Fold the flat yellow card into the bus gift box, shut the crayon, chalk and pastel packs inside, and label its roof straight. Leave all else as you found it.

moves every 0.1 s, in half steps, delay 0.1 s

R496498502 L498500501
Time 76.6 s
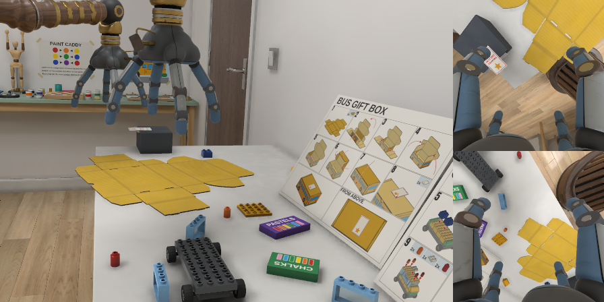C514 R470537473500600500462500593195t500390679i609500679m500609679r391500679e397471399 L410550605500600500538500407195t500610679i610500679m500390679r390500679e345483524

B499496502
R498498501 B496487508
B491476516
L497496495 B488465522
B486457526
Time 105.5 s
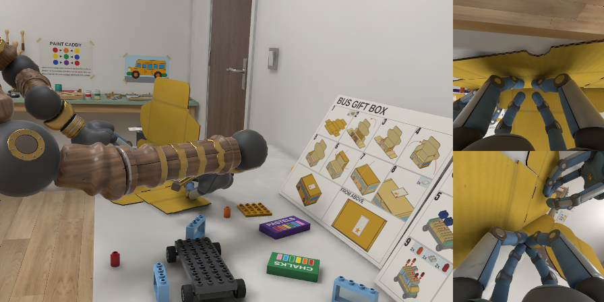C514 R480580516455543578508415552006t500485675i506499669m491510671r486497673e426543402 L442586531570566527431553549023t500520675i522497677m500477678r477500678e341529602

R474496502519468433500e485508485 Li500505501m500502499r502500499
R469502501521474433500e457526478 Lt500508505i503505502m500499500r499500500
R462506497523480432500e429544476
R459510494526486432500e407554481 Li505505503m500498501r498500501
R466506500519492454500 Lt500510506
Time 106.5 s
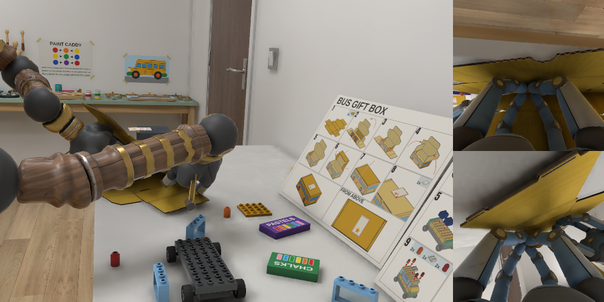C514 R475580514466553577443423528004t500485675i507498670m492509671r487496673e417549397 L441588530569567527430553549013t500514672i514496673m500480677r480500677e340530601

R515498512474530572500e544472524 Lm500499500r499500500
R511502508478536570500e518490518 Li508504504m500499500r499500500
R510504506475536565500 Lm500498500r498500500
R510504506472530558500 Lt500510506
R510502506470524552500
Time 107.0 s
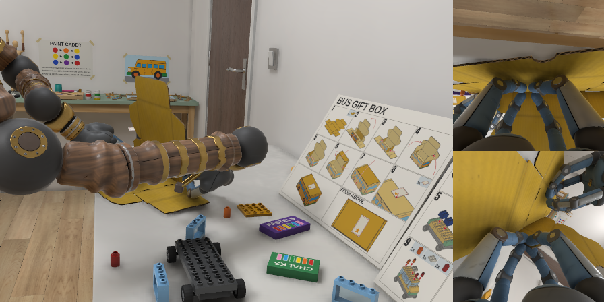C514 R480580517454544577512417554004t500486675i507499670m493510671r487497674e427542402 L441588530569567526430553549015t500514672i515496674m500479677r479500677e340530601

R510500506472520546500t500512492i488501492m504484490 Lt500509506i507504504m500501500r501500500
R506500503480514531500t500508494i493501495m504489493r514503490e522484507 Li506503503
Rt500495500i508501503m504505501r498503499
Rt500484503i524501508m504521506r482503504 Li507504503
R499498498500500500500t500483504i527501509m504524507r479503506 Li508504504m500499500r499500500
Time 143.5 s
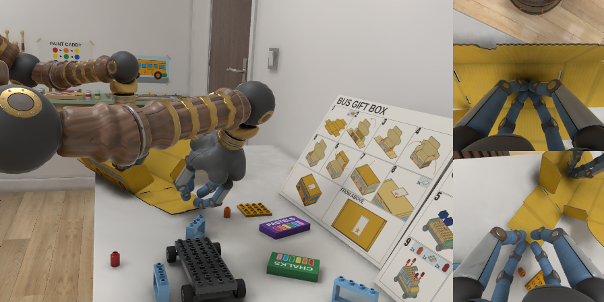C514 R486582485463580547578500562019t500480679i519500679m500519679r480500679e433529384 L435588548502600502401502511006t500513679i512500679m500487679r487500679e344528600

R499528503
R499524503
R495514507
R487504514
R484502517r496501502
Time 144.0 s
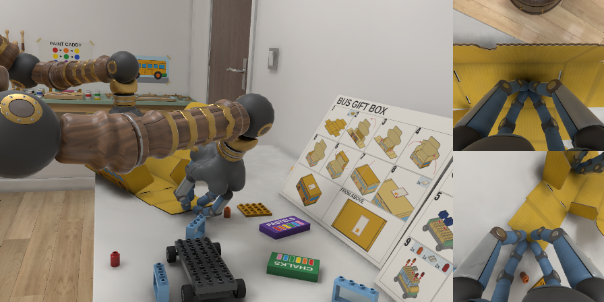C514 R486588486463580547578500562019t500480679i519500679m500519679r484500677e432531385 L435588548502600502401502511006t500513679i512500679m500487679r487500679e344528600

R484502517r495500502
R487502514r494501502
L497522499
R491506509509500509500r496501502 Li508498503
R495504507516500514500e497508508
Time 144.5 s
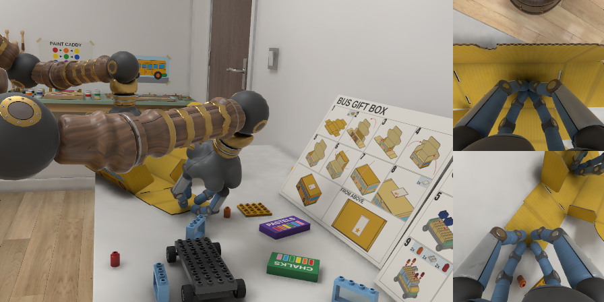C514 R484587487463580547578500562019t500480679i519500679m500519679r480500678e432531386 L435588548502600502401502511006t500513679i512500679m500487679r487500679e345528600

R492498506515498512500 Li508498504
R492490506512498510500r498501502
R491482509511500508500
R492476511511500508500r503501500
R490468512509500509500r508501497
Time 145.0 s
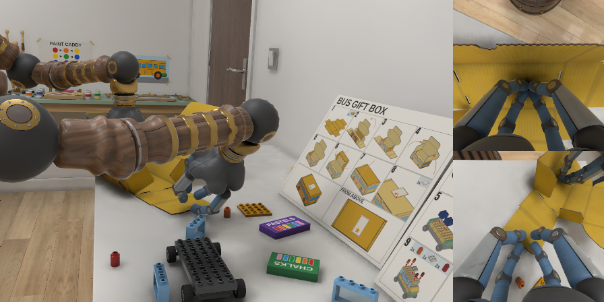C514 R484583488457572555578500562019t500480679i519500679m500519679r471500683e432532386 L435588548502600502401502511006t500512679i513500679m500487679r487500679e345528601

R486464516509500509500r512501496
R480462522512506510500r515501494
R475466526514514509500r514501494 Lt500509504
R473472530514518509500r510501496
R474474532514518509500e462532497
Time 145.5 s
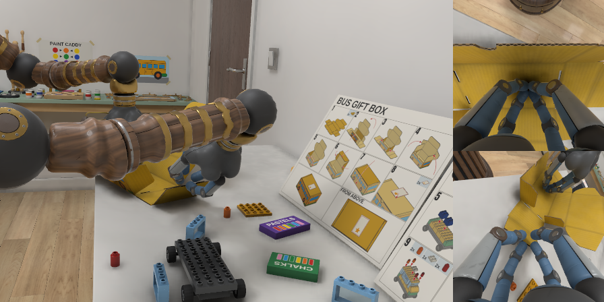C514 R481574491457564564583500556019t500480679i519500679m500519679r484500677e429534385 L435588548502600502401502511006t500512679i513500679m500487679r487500679e344528601

R474480532514518509500e461530498
R473486530511516508500r501501500
R475492529509510504500r500501500
R476496528r499500500
R478500527503500501500r498500501 Lt500508504
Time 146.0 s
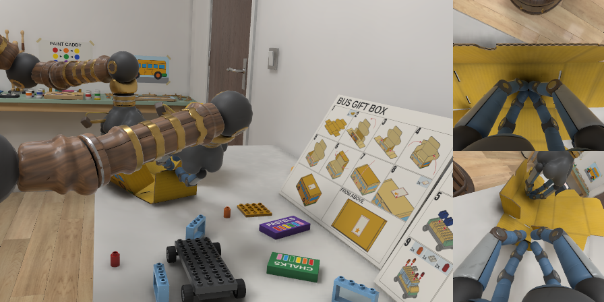C514 R475569499463555574589500545019t500481679i519500679m500519679r485500677e419543385 L435588548502600502401502511006t500513679i513500679m500487679r487500679e344528601

R483500520r497500501
R508498489500498500500r496500502
R534496457496494497500r496500502
R547506444491484496500r496500502e553452486
R546516445488474490500t500497500i503500500m500503500r494500501e567442494
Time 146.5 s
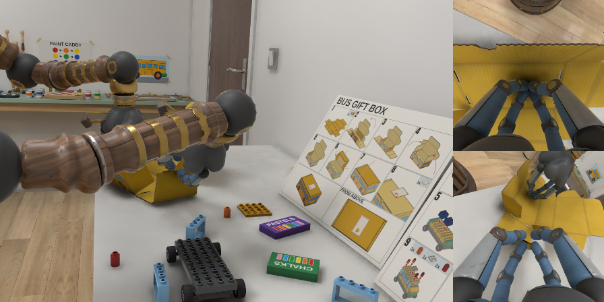C514 R478569496460557572588500548019t500481679i519500679m500519679r481501679e420542385 L435588548502600502401502511006t500513679i513500679m500487679r487500679e344528600

R532516463496468479500t500492500i508500500m500509500r490499500e551456503 Li508497504
R518510482507464467500t500487500i514500500m500514500r487499500e530474505
R510508488512460462500t500488500i513500500m500513500r488500500e521482505 Lt500507504
R507508487513460464500e518484504
R510510488513462464500e514484502
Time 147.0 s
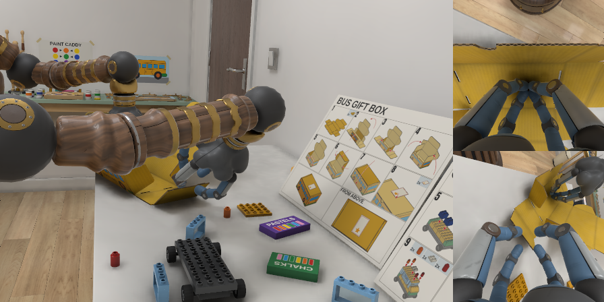C514 R485573487454566560564477574045t500467679i532500679m500532679r467500679e431532385 L435588548502600502401502511006t500512679i513500679m500487679r487500679e344528601

R510510488512462462500r499500500
R508510489511464465500
R508508489511466469500
R505504493508478480500
R501500497502492490500
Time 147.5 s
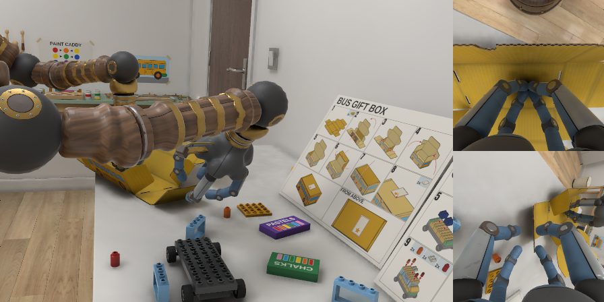C514 R487576484457573553525453585049t500466679i535500679m500535679r465500679e433529385 L434588548502600502401502511006t500512679i513500679m500487679r487500679e344528600

hold
hold
hold
R482508521
R464516539 Li508498505
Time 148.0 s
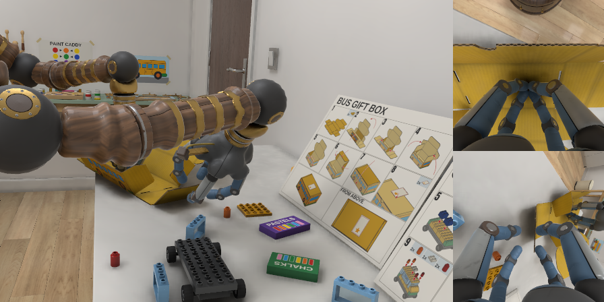C514 R487577484459574552522453585049t500466679i535500679m500535679r465500679e433529384 L435588548502600502401502511006t500512679i513500679m500487679r487500679e344528600

R463520542e491518514
R474520532t500502500i497500500m500497500r503500500e497512511
R483510520t500508500i492500500m500492500r509500500e497508508
R487500514t500505500i495500500m500495500r505500500e501502506 Li509497504
R490494512495500496500t500505500i495500500m500495500r506500500
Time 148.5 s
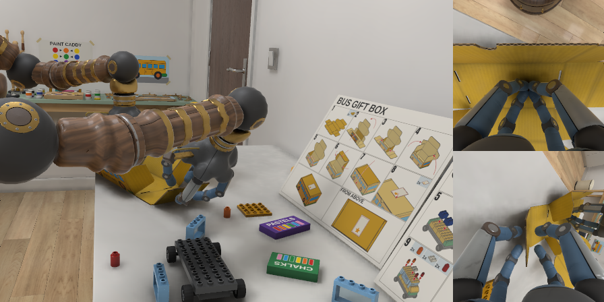C514 R480581492458574552522453585041t500470679i531500679m500531679r470500679e431533387 L435588548502600502401502511006t500513679i512500679m500487679r487500679e344528601

R493494508491500491500t500505500i495500500m500495500r506500500
R496496505i495500500m500495500
R498498501497500499500t500505500i495500500m500494500r506500499
Rt500505500i494500500m500494500r507500499
Rt500505500i495500500m500494500
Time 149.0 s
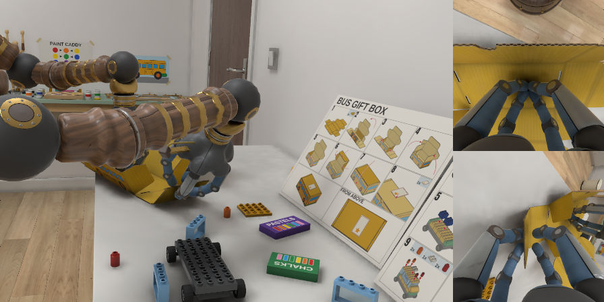C514 R479580493461578549521456587027t500477679i524500679m500524679r477500679e432532387 L435588548502600502401502511006t500512679i513500679m500487679r487500679e344528600

Rt500505500i494500500m500494500r505500500 Lt500507503
Rt500505500i494500500m500494500r505500500
Rt500505500i494500500m500494500r505500500
Rt500505499i494500499m500494499r506500499
Rt500506499i494500499m500493499r506500499
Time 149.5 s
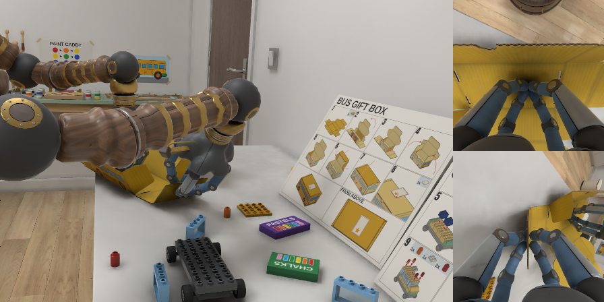C514 R479580493461578549521456587011t500484679i516500680m500515680r484500679e432532387 L435588548502600502401502511006t500513678i513500679m500487679r487500679e344528600

R496494505496500497500t500501499i494500499m500498499r501500499
R485470519477500483500t500502498i495500497m500495497r505500497
R473444534461500468500t500507495i489500493m500488492r511500493
R464434544456500464500t500512493i484500489m500483489r517501489
R460436548457500466500i484500490m499483490r517501490 Li509497505r501500500
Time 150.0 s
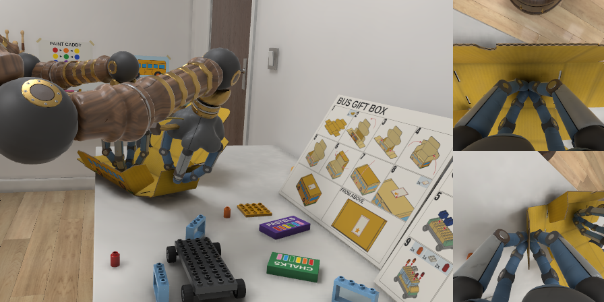C514 R476573498475591532515471595006t500486678i512500678m500512678r487499678e437526387 L435588548502600502401502511006t500513678i513500679m500487679r487500679e344528601

R458444554466500473500t500511494i484499490e569434568
R454454555474500480500e557446574
R454464558485500488500r514502492e538466573
R452474559m499483490e531466560 Lt500506504
R450486560502500504500e525468543
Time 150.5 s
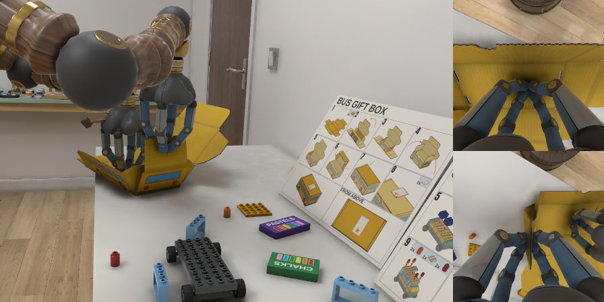C514 R464560512495600507512494599005t500487678i512501678m501512678r488499677e453511404 L435588548502600502401502511006t500513679i513500679m500487679r487500679e345528600

R454496558509498509500e510492536
R469502536 Lt500506503
R493502508i483497489r514505492
R517498477497500499500 Li510497505
R537496454495500496500
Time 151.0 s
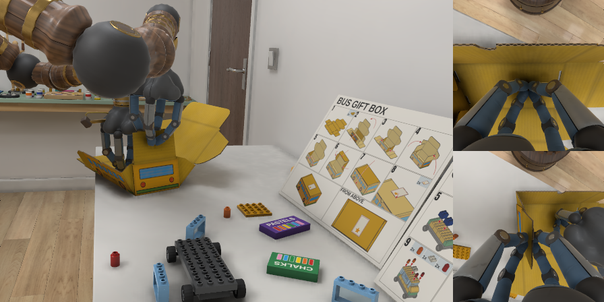C514 R457559520492599509511491599004t500488677i512501678m501512679r488498677e456508412 L434588548502600502401502511006t500512679i513500679m500487679r487500679e345528600

R548506441503500501500
R552518435512500510500e476516424
R549528438520500517500 Lt500507503
R544534446524500519500
R532528461520500517500i484496490m498483489r513505492
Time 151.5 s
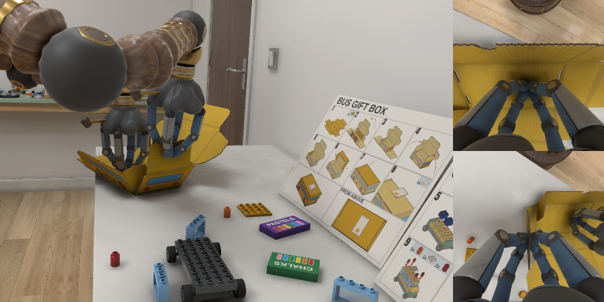C514 R470563504485597519512483598004t500488678i512500678m501511678r489499677e451510395 L435588548502600502401502511006t500512679i513500679m500487679r487500679e344528601

R517520477512500510500t500508496i488497493m498487493r510504495
R506510490505500504500t500503499i496499498m499496498r504502498
Rt500499500i501500500m500501500r499500500 Lt500506503
Ri501500500m500501500
R498500501t500498499i502500499m500502499r498500499 Li510496504
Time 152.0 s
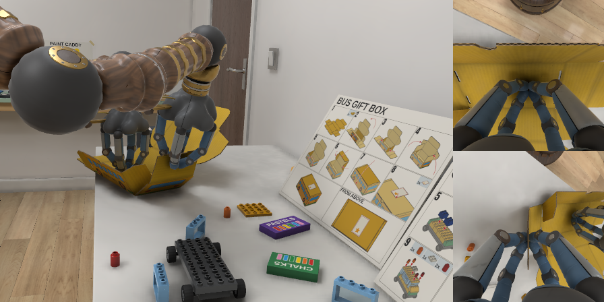C514 R474567500478594527513476596007t500486678i513501678m501513679r487498678e445517388 L435588548503600502401502511006t500513679i513500679m500487679r487500679e344528601

Rt500498499i502500499m500502499r498500499 Lr501500499
Rt500494500i507499500m499507500r494501500
Rt500486500i514499500m499515500r487501501
Rt500483501i517499501m499518501r483501502 Li510497505
Rt500486501i515500501m500515501r484501501
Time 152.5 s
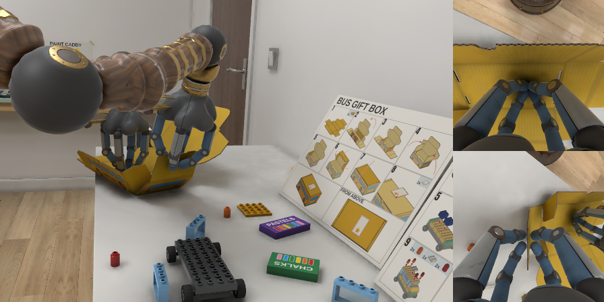C514 R474567500478594526513476596027t500476678i522500678m500522678r479499678e445517388 L434588548502600502401502511006t500512678i513500678m500487679r487500679e344528601

Lm500501500r501500500
Lr500500501
Lr500500501
Rm500501500 Lr500501500
Lr499500500
Lt500506504
R500496500
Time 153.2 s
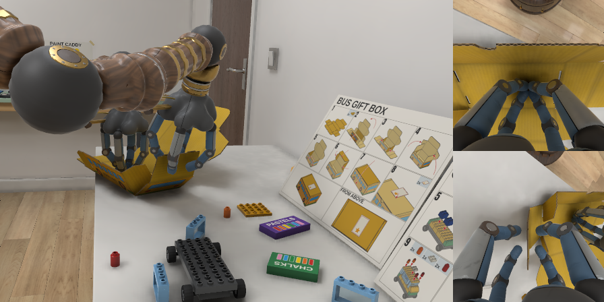C514 R474567500478594526513476596050t500465679i534500679m500535679r466500678e445517388 L435588548502600502401502511006t500512678i513500679m500487679r487500679e345528601

R507480492
R515460481 Lr501500500
R516444478498500496500e516464487
R513440482495500496500e520458492
R508458489
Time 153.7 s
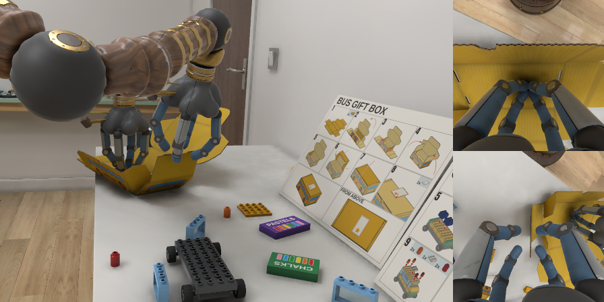C514 R477557496480595525513477596050t500465679i534500679m500535679r466500678e447512386 L434588548502600502401502511005t500512679i513499679m500487679r487500679e344528601

R504484498497500499500
Lt500508503i509498505
hold
R498500501
hold
L497520499t500509504i512497506m500498500r499500500
L497510499i512497505r498499499
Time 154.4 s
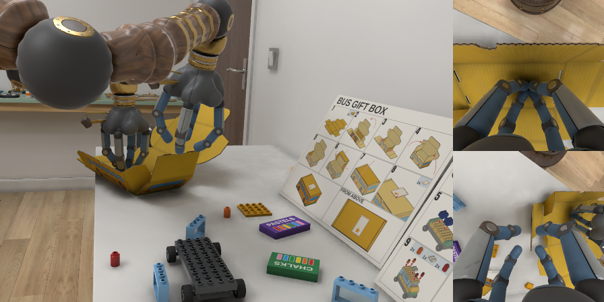C514 R478554495481595524513478597050t500465679i534500679m500535679r466500678e449508385 L435588548502600502401502511006t500513679i513500679m500487679r487501679e345528601

L496496500
L496472500t500508503i512497505
R491498505t500503500i498500500m500497500r502500500 L497446499
R463502537495500494500t500508500i492500500m500491500r507500500 L497430499t500496498i496501498r500500501e521462518
R432508574489500488500t500512500i488500500m500488500r511500500 L497428499t500494497i492502496e527434535
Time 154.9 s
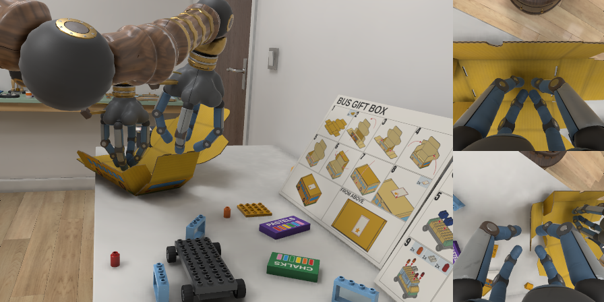C514 R477554496481595523513479597047t500467679i534500679m500534679r466500678e449508385 L435580548503600502401503511016t500522682i524498684m500485679r485500678e345527601

R420510594485500485500t500512500i488500500m500487500r511500500 L496426502i491502496e531416542
R421510591485500485500t500512500i488500500m500487500r512500500 L491432505497498499500t500497498i495501497e519432535
R433508575489500488500t500511500i488500500m500488500r512500500 L465460511488494495500e461488534
R447506559491500491500t500505500i494500500m500493499r507500500 L438490519478490489500t500499500e402538533
R451506553491500491500t500504500i494500499m500495499r506500500 L423502525475488486500
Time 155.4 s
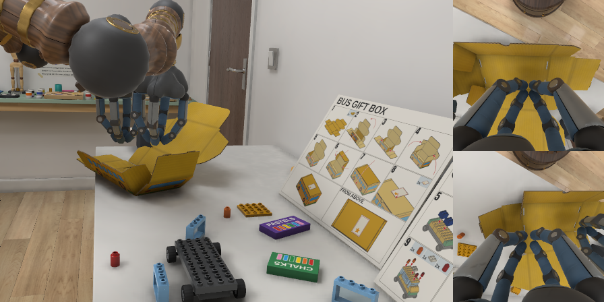C514 R459557518493599511511490599011t500485679i517500680m500516680r483500679e456506406 L430565549506600497401507508010t500515678i515500679m500485679r485500679e346512612

R458514545493500490500t500503499i496500498m500495498r504500498 L425502525476490485500
R468528535494500492500t500506497i492500496m500491496r507500496 L429502524477490487500
R477538525495500494500t500501500i499500500m499500500r501500500 L432504522477488487500e372540501
R480540522495500494500t500499501m500501501 L436504520477488487500e371510513
R485544515495500496500r500500501 L434504521478490489500e373486521
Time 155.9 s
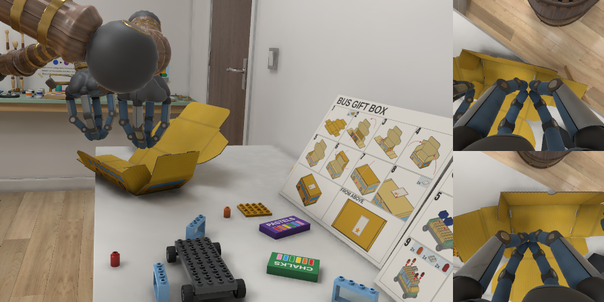C514 R450564529501600504511496599004t500488679i513500679m500512679r486500679e458507422 L411565555522595477403521493010t500515679i515500679m500485679r485500679e309527616

R491550505 L432504522478490489500e372474519
R498550501 L431502520477490487500e369468512
R499550498 L433504519477490487500e369464503
R499552498t500500499 L436518520475490486500e369464492
R499554498 L440530520472488485500e370466480
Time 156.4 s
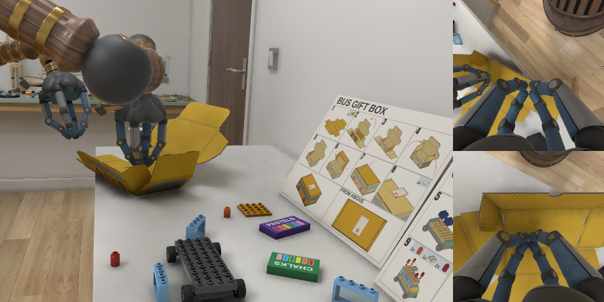C514 R448578530502600502511498599006t500487679i513500679m500513679r486500679e455512425 L393566560538584461408531478010t500515679i515500679m500485679r485500679e271520619

R499550498 L447542519468486483500e384466473
R498542496 L466574513465484480500e406502450
R501534497501500497500 L485596506467484481500e440534441
R499520498 L494568501480490488500e476520472
R501520497m500501500 L498528501493496495500e496498502
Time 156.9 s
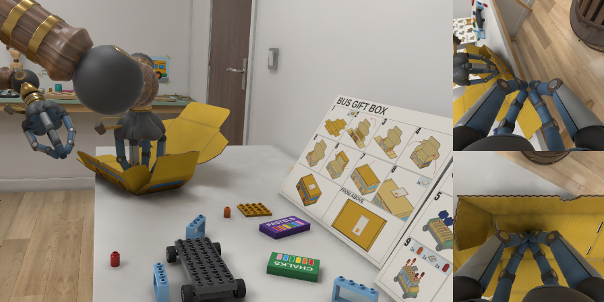C514 R448588530503600502511497599006t500487678i513500679m500512679r486500679e452516425 L384583563557562446418536455010t500515679i515500679m500485679r485500679e242519608

Rt500501501 Le503494510
Rr501501500
hold
hold
L500500500
Rt500499500r501500499
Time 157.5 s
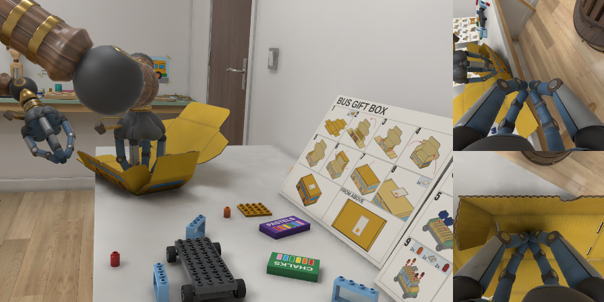C514 R448588530503600502511498599005t500488679i513501679m500513679r487501679e453516425 L384585563558560445419537454010t500515679i515500679m500485679r485500679e242518608

Rm501499499 L499502498
Rr502499499 L498504496
Rt500499501i500500501 L512504485
L537500467
L552490479503504501500
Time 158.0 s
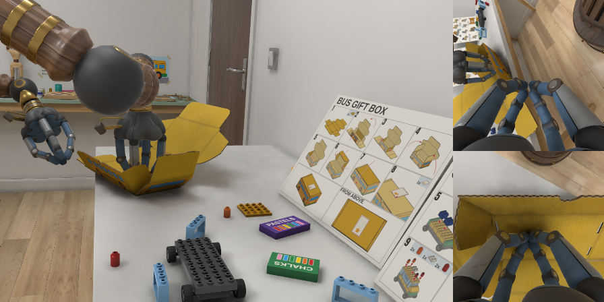C514 R448588530503600502511498599006t500488678i513500678m500513679r487500679e453516425 L384586562558560445419537454010t500515679i515500679m500485679r485500679e243519608

Rr501500500 L557476513507514501500
Rm500499500r501500500 L568474526510520502500
Rr501500500 L581480512511520499500
Rr500500499 L587484490511520499500e615492539
Rt500499501i500500501r500500499 L585486478511520499500m501496502e618488535
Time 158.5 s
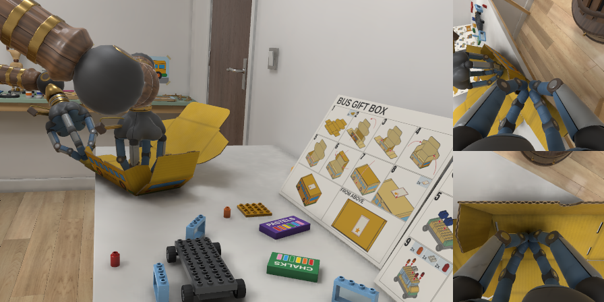C514 R448588530502600501511498599006t500487679i513500679m500513679r487500679e453516425 L402582563550564442414539468007t500515679i515500679m499488678r485500679e265519618

Rr500501500 L572496465508514498500e599496521
Rr501500500 L555510451
Rt500498501r501500500 L538514448m501500500
Ri501500501 L524510456m500501500
L512506471i501500501
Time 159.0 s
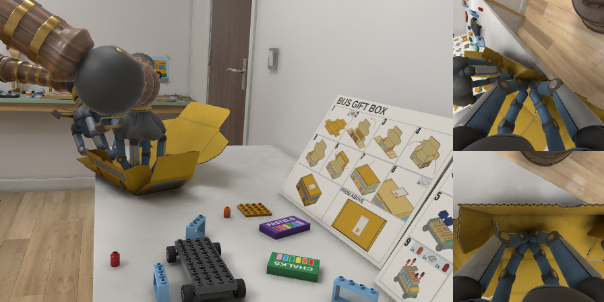C514 R448588530502600501511498599006t500487679i512500679m500513679r487500679e453516425 L419582553544567440411541479010t500514679i514500678m500484679r485500679e289520622

L504502487500500500500
L495498507
L486494525
L477490537
L470488543t500501501e466482509
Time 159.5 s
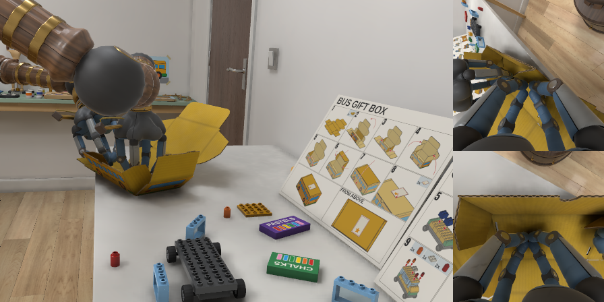C514 R448588530502600502511498599006t500487679i513500679m500513679r487500679e453516425 L420582553545567440411541479009t500514679i515500679m500485679r485500679e289521622

L469492543
L469494536
L479496538511506492500
L490498550528516476500
Rt500498502r502499499 L502498564537522467500e476484506
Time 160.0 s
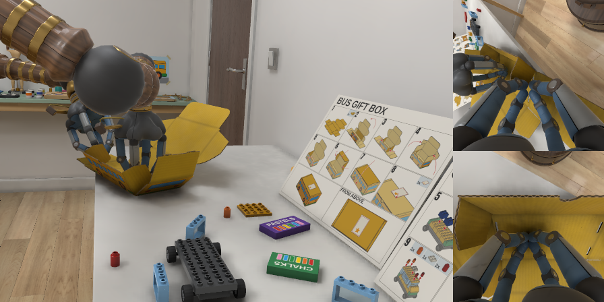C514 R448588530502600502511498599006t500487679i513500679m500513679r487500679e453516425 L412580564546567442412544482010t500515680i515500679m500485679r485500679e279517623

L510498576539524466500e483484507
L518500581539522466500e486490503
Rr501500500 L525502577540522464500e490498498
L532506565540522464500
L537510546541522465500
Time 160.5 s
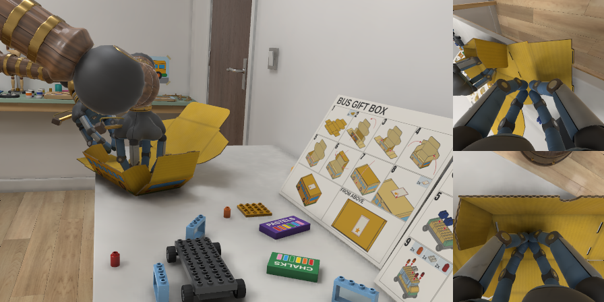C514 R448588530502600501511498599005t500488679i513500679m500513679r487500679e453516425 L416580586557569456432570521010t500515680i515500679m500485679r485500679e273514624

L543516531541522465500
Ri502500501 L547518521541522465500
Rr500500499 L535514511529516474500e513518491
hold
Rt500497501i502499501 L504500498503500496500
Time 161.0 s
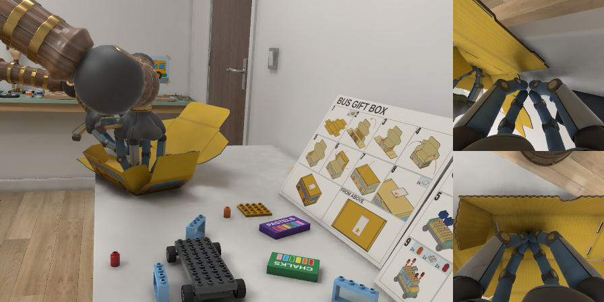C514 R448588530502600501511498599005t500488679i513500679m500513679r487500679e453516425 L427584595570563465463573558010t500515680i515500679m500485679r485500679e276519621

Rt500496501r501500500 L501498497502498499500
Rr501500500
Rt500497502
hold
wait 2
L502500495
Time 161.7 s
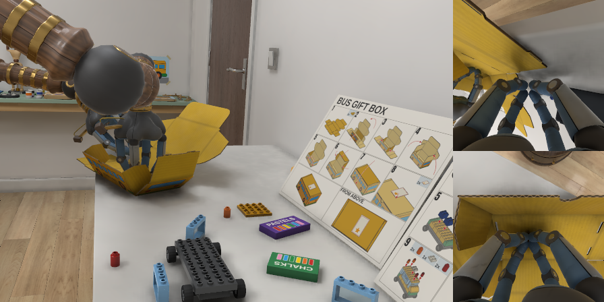C514 R448588530503600502511498599005t500487679i513500678m500513679r487500679e453516425 L427584595571562467464572559010t500515680i515500679m500485679r485500679e275519621

hold
Ri502500502
hold
hold
Ri502500502r501500500 L522508507517510484500
L540514513531518473500
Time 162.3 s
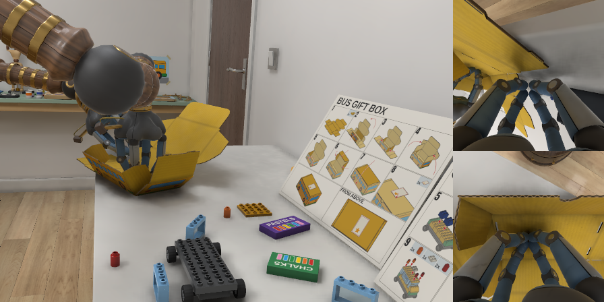C514 R448588530502600502511498599006t500487679i513500679m500513679r487500679e453516425 L427584595571562466464572559010t500515680i515500679m500485679r485500679e276520621

L538512496522512482500
L525502478506504495500
L502488470488496506500
Rt500497502 L483478459471488518500t500500499m501492503
L481476442452480534500m503489505e504522487
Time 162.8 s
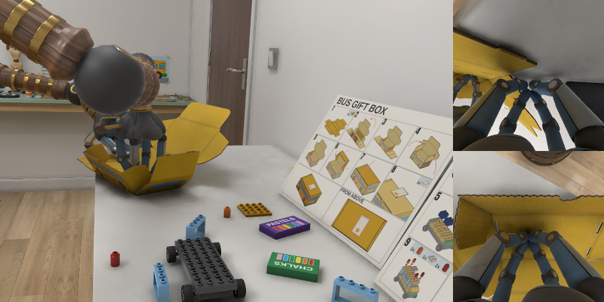C514 R448588530502600501511498599006t500487679i512499679m500513679r487500679e453516425 L434585594575558467477569568001t500515680i515500679m498494675r484501680e279523619

Rr501500499 L489478427439474548500m503487506e525524487
L499482428443472550500m504486507e542504503
L504484448453472547500m502489505e550488514
Ri503500502 L506486459457474547500m501493503e551484516
L507488462461476543500e552486513
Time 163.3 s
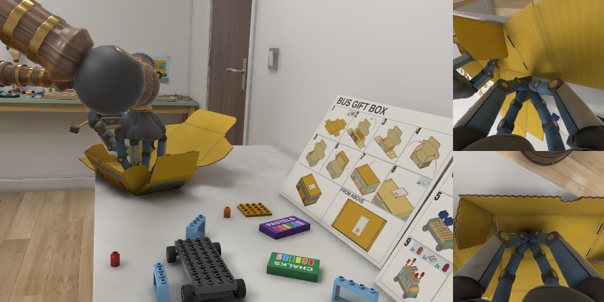C514 R448588530502600502511498599006t500488679i512500679m500513679r487500679e453516425 L431580578560565454436574521013t500515679i515500679m501482680r485500679e285525619

L521500453476484528500m501498501
L535512446491494509500m500500501
L538516451498500501500m500501500
Rt500496502 L530512466m500502500
L518506482m500502499
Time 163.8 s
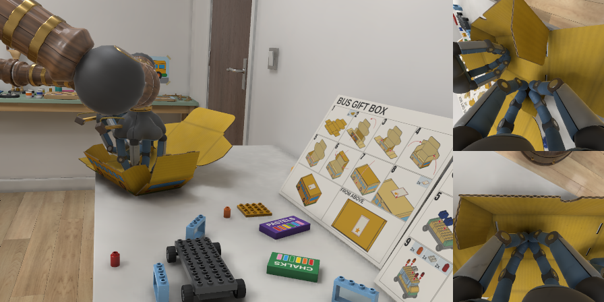C514 R448588530503600502511498599006t500488679i512500679m500513679r487500679e453516425 L437581566551568448420560499014t500515679i515500679m501481681r485500679e298525619

Ri504500501 L504500495m500502499
L488494511m499502499
Ri504500502 L476490524m499502499e475490508
L468490535m499502499e467488510
L465490541m499502499e463490508
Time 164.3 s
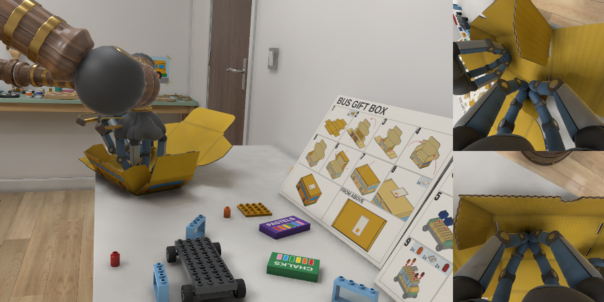C514 R448588530503600502511498599005t500488678i513500678m500513679r487500679e453516425 L436580566552568448420560499011t500515679i515500679m501484680r486500679e297525619

L467492540e467492506
L469494536501500502500e471490506
Rt500495503 L450496538503496510500m500499500e464478512
L426496541504492521500t500502500i502500500m500497500r497500500e455462521
L424498540496484527500t500508500i508500500m500492500r492500500e455464517
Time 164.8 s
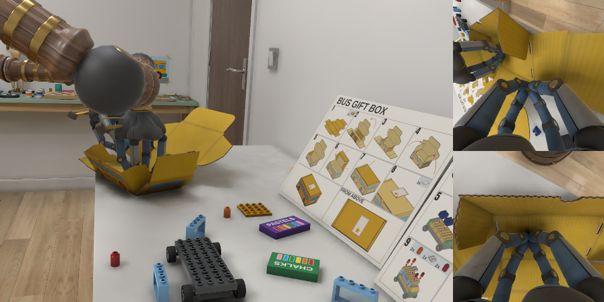C514 R448588530503600502511498599005t500488679i513500679m500513679r487500679e453516425 L426579578550570449418558499010t500515679i515500679m500486679r486500679e286521621

L435500532488476529500t500513500i513500500m500487500r486500500
L448502525479470529500t500512500i513500500m500487500r487500500
L456506523472464528500
Rm499499500 L457506522470462529500
L457504520470462529500
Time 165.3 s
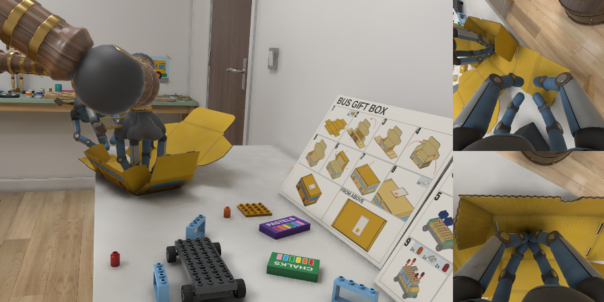C514 R448588530503600502511498599005t500488679i513500679m500513679r487500679e453516425 L408579587544575450410533470037t500529678i528500679m500472678r472500679e273516622

L458504520471464526500e467498493
Ri504500503 L462506518472466524500e469498493
L475504513482478516500e482500496
Rt500494503 L491500505493492508500
L500498500499498503500
